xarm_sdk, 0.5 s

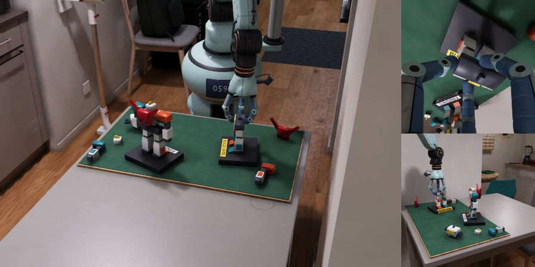R 438 21 890, -2 -4 -100, 98 -18 -1, 35, tips 0 -24 146, 23 13 146, -23 14 146. Base. Camera 1769 -138 1603, -86 2 -50, 3 100 0
arm.set_servo_cartesian([437.7, 21.4, 889.7, -179.6, 2.6, 79.9])
arm.set_gripper_position(211)
arm.move_thumb(0.0, -24.3, 146.0)
arm.move_index(22.5, 13.2, 146.4)
arm.move_middle(-22.7, 13.6, 146.4)
base.move(0.0, 0.0, 0.0)

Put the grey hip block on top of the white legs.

arm.set_servo_cartesian([437.8, 22.0, 889.7, -179.6, 2.6, 79.8])
arm.set_gripper_position(302)
arm.move_thumb(0.0, -32.6, 146.1)
arm.move_index(28.6, 16.7, 145.8)
arm.move_middle(-30.2, 17.7, 146.8)
base.move(0.0, 0.1, 0.0)
